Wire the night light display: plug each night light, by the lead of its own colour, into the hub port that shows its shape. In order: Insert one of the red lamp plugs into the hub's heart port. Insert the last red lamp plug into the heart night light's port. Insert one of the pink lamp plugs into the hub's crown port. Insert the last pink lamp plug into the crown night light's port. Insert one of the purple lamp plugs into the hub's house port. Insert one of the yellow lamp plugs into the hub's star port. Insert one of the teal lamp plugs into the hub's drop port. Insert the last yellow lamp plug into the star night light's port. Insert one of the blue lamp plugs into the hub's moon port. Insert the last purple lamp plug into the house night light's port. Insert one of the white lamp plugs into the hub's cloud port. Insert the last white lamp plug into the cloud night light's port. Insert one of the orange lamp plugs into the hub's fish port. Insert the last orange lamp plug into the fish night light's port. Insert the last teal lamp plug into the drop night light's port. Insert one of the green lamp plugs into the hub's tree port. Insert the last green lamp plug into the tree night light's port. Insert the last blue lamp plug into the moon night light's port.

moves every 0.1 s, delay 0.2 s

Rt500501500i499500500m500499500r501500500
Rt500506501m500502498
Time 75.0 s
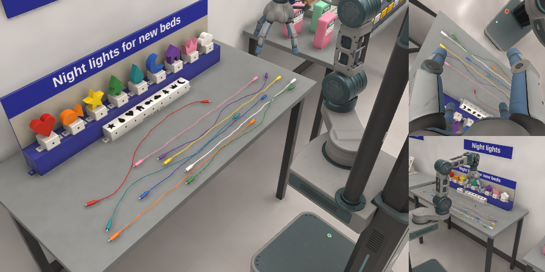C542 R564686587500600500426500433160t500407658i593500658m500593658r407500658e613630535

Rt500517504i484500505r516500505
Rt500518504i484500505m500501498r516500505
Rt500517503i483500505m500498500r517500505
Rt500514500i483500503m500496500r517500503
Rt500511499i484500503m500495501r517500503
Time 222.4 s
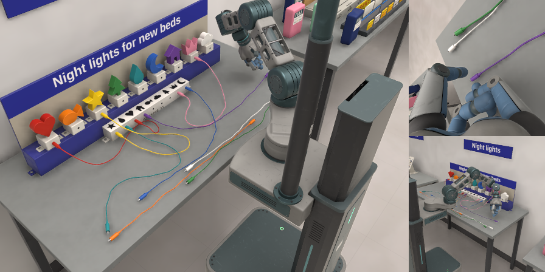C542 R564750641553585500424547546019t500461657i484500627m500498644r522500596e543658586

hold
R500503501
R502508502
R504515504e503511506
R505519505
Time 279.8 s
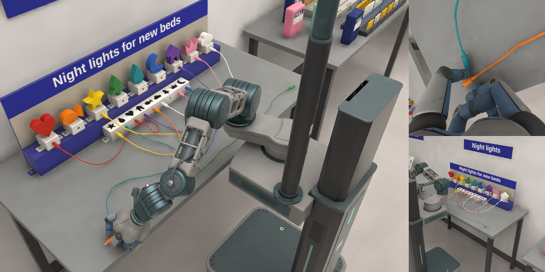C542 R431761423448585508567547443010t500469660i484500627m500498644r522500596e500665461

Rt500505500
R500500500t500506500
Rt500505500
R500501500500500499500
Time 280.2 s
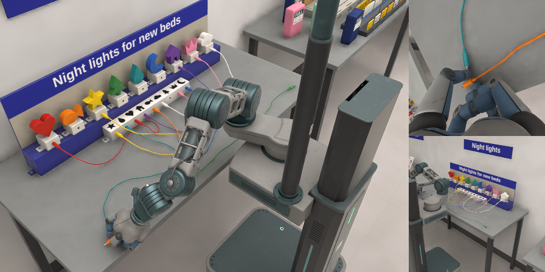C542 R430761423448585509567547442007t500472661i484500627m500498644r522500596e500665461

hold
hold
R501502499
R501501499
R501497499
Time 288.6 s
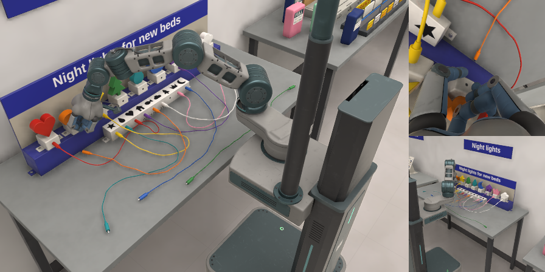C542 R387734518458591496439469427018t500461657i484500627m500498644r522500596e484658526

R509487491503498498500
R510486489507497496500
R508494487511495494500
R507504488514493492500
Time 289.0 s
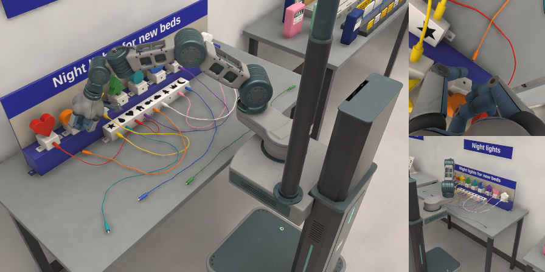C542 R389730516459591497440471426018t500461657i484500627m500498644r522500596e486656525

R504513492515492492500
R502519495516492492500
R501521496516493493500
R500522496516492494500
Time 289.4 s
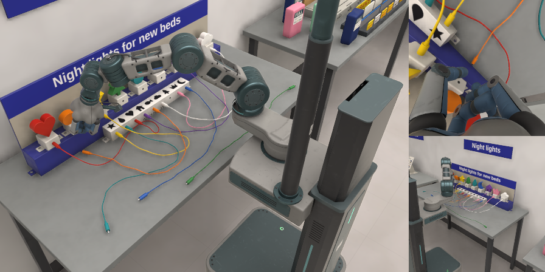C542 R392731512468594510446491417018t500461657i484500627m500498644r522500596e483656515

R501522498517492494500
R501522498517492494500
R500520498516493495500
R501518499515493497500
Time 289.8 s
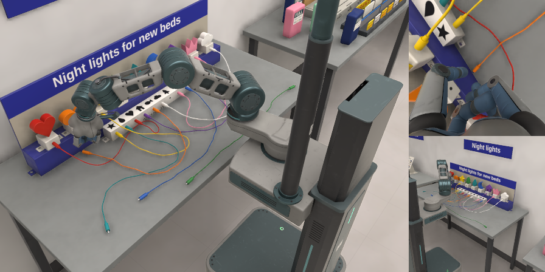C542 R393740511476593528456516411018t500461657i484500627m500498644r522500596e475662502

R501515499512494498500
R501512499510496498500
R500508500507497499500
R500505500504498499500
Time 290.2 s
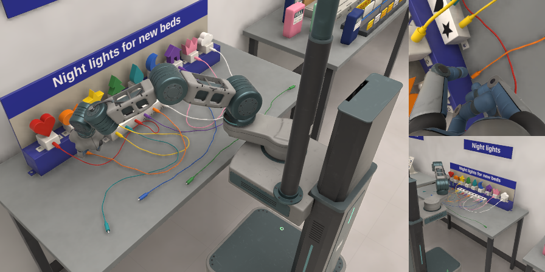C542 R393747511478587544467536413018t500461657i484500627m500498644r522500596e471668492

hold
R500501500501500500500
hold
hold
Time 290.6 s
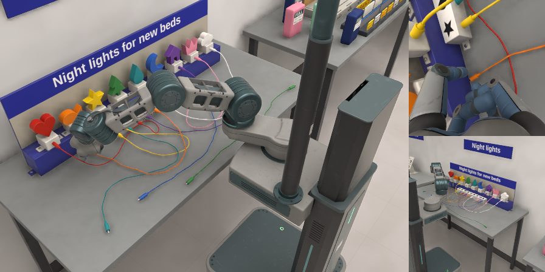C542 R393750511478584549471542414018t500461657i484500627m500498644r522500596e469670488

hold
R498503501
R496507502
R492514503
R491518504
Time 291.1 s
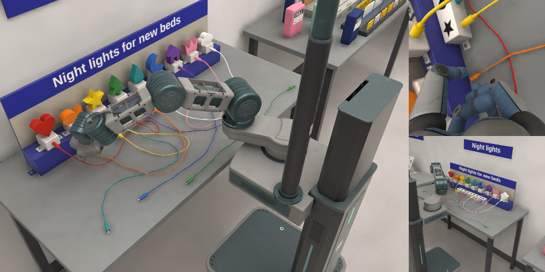C542 R393750511478584550470543415018t500461657i484500627m500498644r522500596e469671488

R493519503
R496517502499500501500
R499512500
R500507500
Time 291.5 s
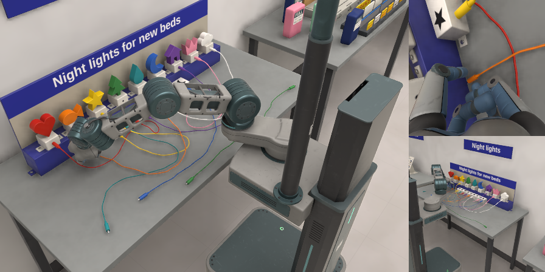C542 R390757512478584550470543415018t500461657i484500627m500498644r522500596e466676488

hold
hold
hold
hold
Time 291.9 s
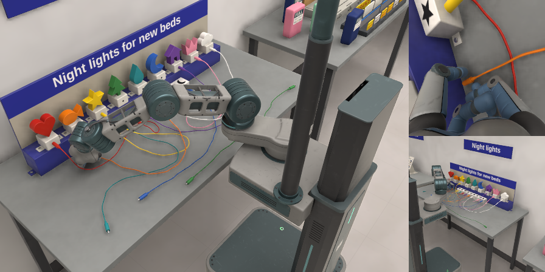C542 R389761512477584549470542414018t500461657i484500627m500498644r522500596e465678488

Rt500511500
Rt500513501
Rt500513500
Rt500509500
Rt500507499
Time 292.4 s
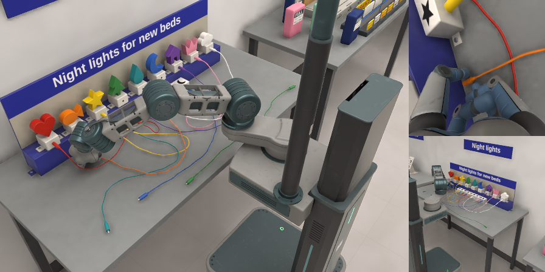C542 R389761512477584549470542414010t500469658i484500627m500498644r522500596e465678488

R500501500t500510498
Rt500513497
Rt500515495
Rt500516493m500491492
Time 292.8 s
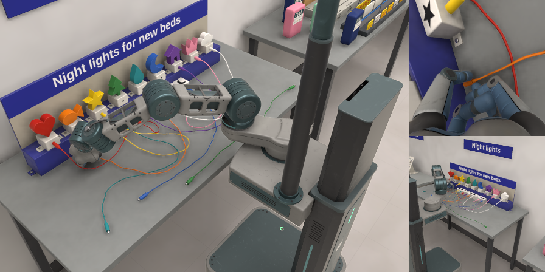C542 R389761513477584549470542414004t500475659i484500627m500498644r522500596e465678488

Rt500517491
Rt500516491m500490491
Rt500514491
Rm500488490
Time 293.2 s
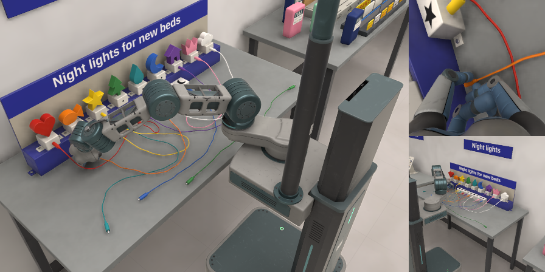C542 R389760513477584550470542415003t500478658i484500628m500500645r522500596e465678488

Rt500512492
R500499499t500512493
R500493499t500512495
R500485500
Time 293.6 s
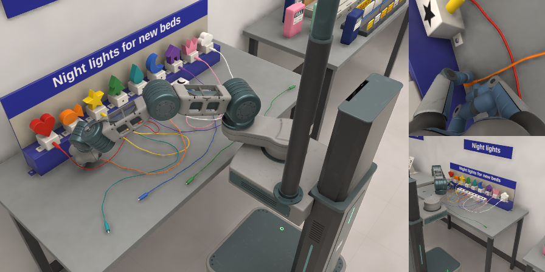C542 R389761513477584549470542414003t500478656i484500628m500500645r522500596e465678488

R500478500
R500478500
R500484500
R500492500
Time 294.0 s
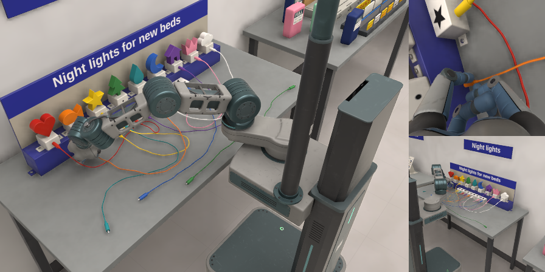C542 R389755512477584549470542414003t500479656i484500628m500501645r522500596e466675488

R500497501
hold
hold
R500500500
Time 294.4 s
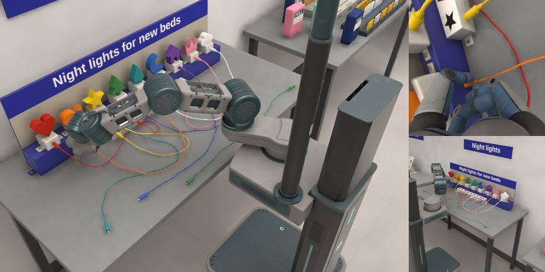C542 R389751512477584549470542414003t500479656i484500628m500501645r522500596e467672488

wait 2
R500496500499501501500e502501503
R500491500496501502500
R501484501492502503500
R501478502489504505500
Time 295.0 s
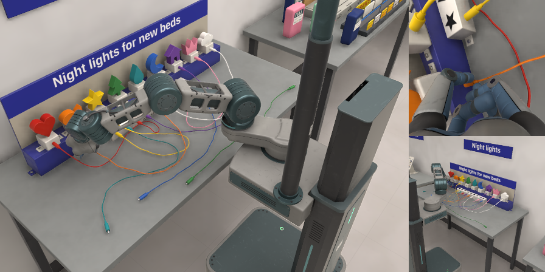C542 R389750512477585548469540414003t500479656i484500628m500501646r522500596e467673488

R502473501486505507500
R503471501484505507500
R506470500483506508500
R509471498483506509500
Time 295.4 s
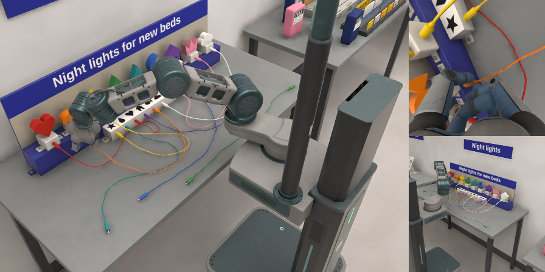C542 R390740512471589535461522411003t500479656i484500628m500501646r522500596e473665497

R515477495484506509500
R520485494484506510500
R522495492484506510500
R520502494484506510500
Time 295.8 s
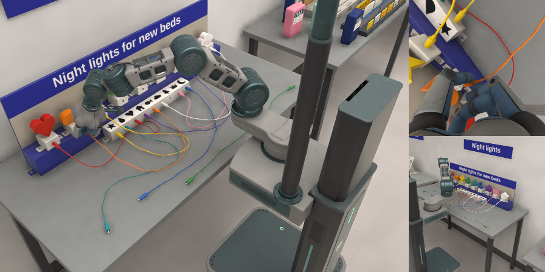C542 R394729510461590517451496413003t500479656i484500628m500501646r522500596e485654510

R506507502485506510500
R492510511487505509500e506505520
R485511515491503506500e496511516
R484509515495502504500e492511511
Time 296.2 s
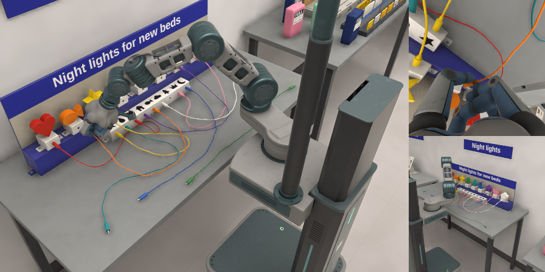C542 R399730509448585503446470421003t500479656i484500628m500501646r522500596e498648520

R487507511
R492504507
R496502502
R499501501
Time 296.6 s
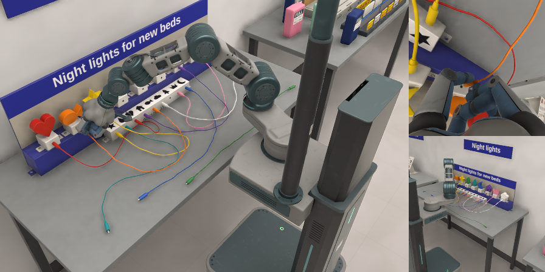C542 R393734515444583499446462425003t500479656i484500628m500501645r522500596e496652525

R500500501499500500500
R500500501
R500500501500500500500
hold
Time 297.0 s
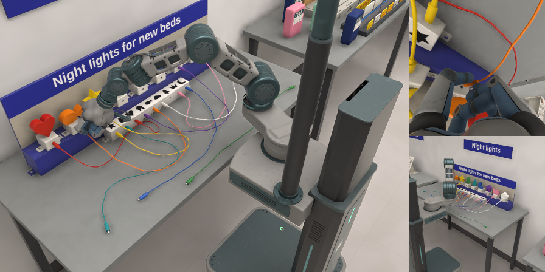C542 R392734515444583498446462425003t500479656i484500628m500501645r522500596e495653525

hold
R500500500502496501500
R500501500504492501500
R498501501503493501500
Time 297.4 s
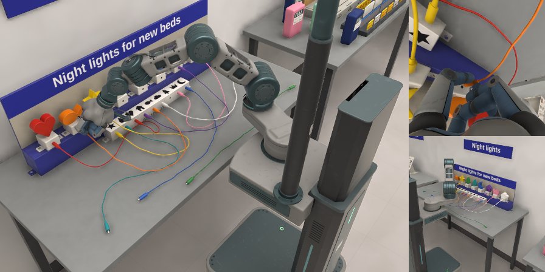C542 R392734515444583498447462424003t500479656i484500628m500501645r522500596e495653526

R497500503
R496500504
R496499503
R496499502
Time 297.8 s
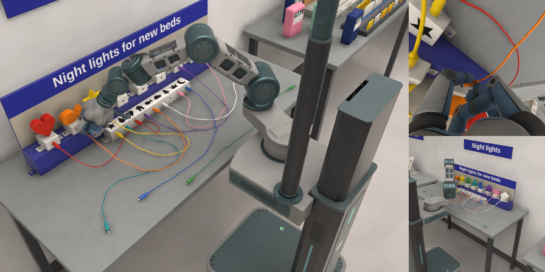C542 R391734516443582497453464419003t500479656i484500628m500501646r522500596e495653527

R497499503
R497500504
R497500504
hold
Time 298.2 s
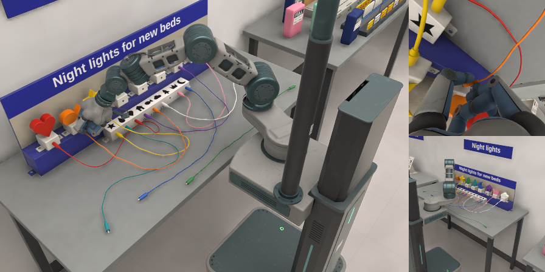C542 R390734517443582497453464419003t500479656i484500628m500501646r522500596e494654527

hold
R497499504
R496499505
R495500506
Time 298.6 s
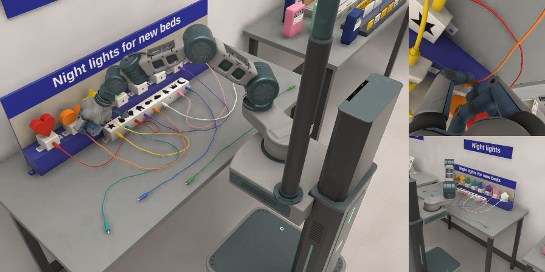C542 R390734517443582497453464419003t500479656i484500628m500501646r522500596e493654527

R495500507
R496500507
R497500507
R496500506
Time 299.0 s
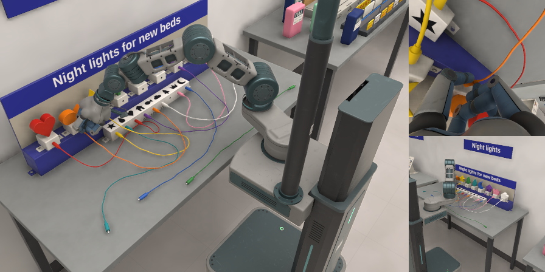C542 R389734518443582496453464419003t500479656i484500629m500501645r522500596e493654528

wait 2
R498500502
R499500500
R500500499
R499500499
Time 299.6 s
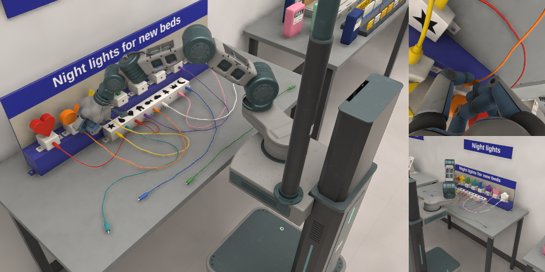C542 R389734518443582497453464419003t500479656i484500629m500501645r522500596e493654528

hold
hold
Rt500488499m500489491
Rt500491497
Rt500491497m500489491
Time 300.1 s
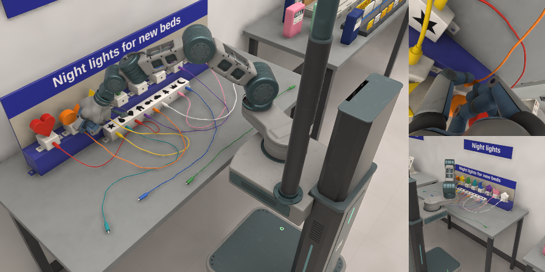C542 R389734518443582497453464419003t500479656i484500629m500501645r522500596e493654527

R501500501t500487500
Rt500491503
hold
hold
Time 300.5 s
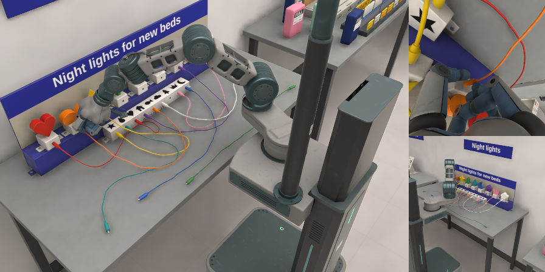C542 R389734518443582497453464419015t500465654i484500628m500499644r522500596e493654527

Rt500500501
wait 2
R502497499500502499500
R504493496500504498500
R507489489501506496500
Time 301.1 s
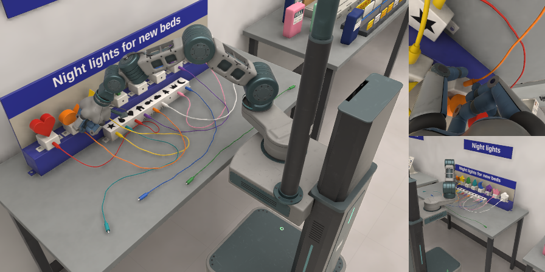C542 R389734518443582497453464419019t500461657i484500628m500499644r522500596e493654527

R510488483502509494500
R512490476502512493500
R513493471501514492500
R513496468501515491500
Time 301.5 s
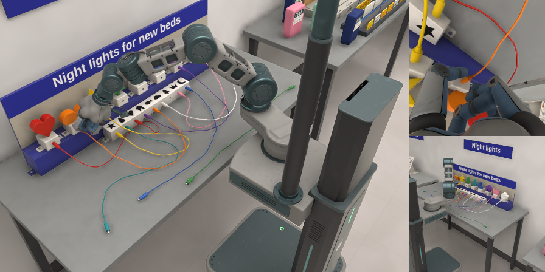C542 R392730514448585503444468424018t500461657i484500627m500498644r522500596e493652523

R513499467501515490500
R513501468500515490500
R512502468499515491500
R512502469499516491500
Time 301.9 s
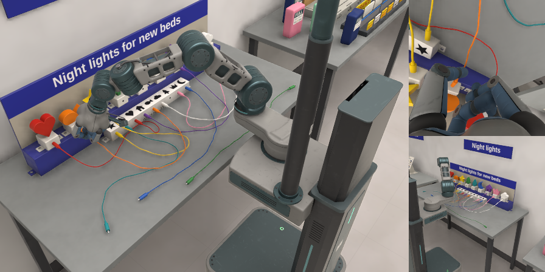C542 R397728501461591513426477437018t500461657i484500627m500498644r522500596e490651510

R512503469498516491500
R512504469497515491500
R511503470497515491500
R511503472497515492500e487513475
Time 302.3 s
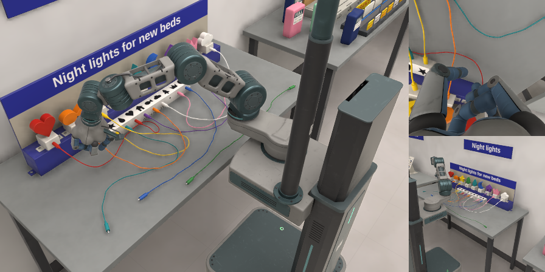C542 R403730488477596518411486457018t500461657i484500627m500498644r522500596e484654498

R510503475497513493500e488513479
R508502481497511494500
R506501485497508496500
R505501489498505497500
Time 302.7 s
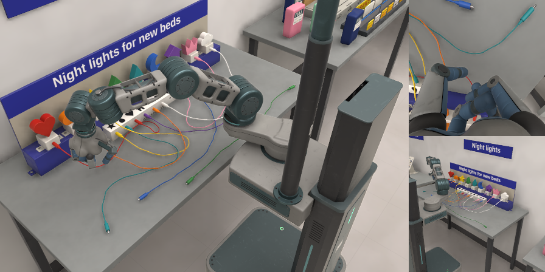C542 R408731476492598516403496478018t500461657i484500627m500498644r522500596e478659488

R504500494499503498500
hold
R500501499
hold
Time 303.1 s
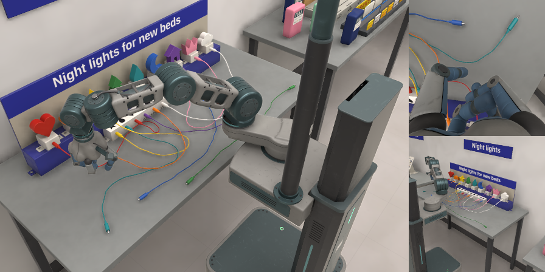C542 R410731470498599513401500487018t500461657i484500627m500498644r522500596e476661484

hold
hold
R500499500500501500500
R499500500500503501500
R498501499500506501500
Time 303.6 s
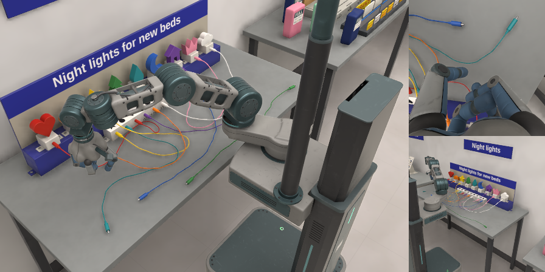C542 R410732470498599513401500487018t500461657i484500627m500498644r522500596e476661484

R497501498500510502500e498498496
R496501496500513502500e499495495
R495501496500516503500e498496494
R494502495500519504500e498498493
